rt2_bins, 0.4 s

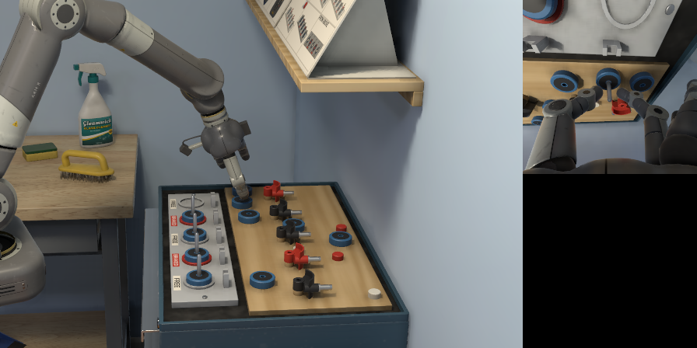R 671 97 63, 34 -4 -94, 33 94 8, 23, tips 0 -24 175, 30 125 157, 0 22 177, -30 124 157. Base. Camera -168 -1582 799, 44 83 -35, 89 -46 2

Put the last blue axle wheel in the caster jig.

0 128 128 127 128 128 128 229 128 134 128 128 128 128 128 123 128 128 128 128 128 128 128
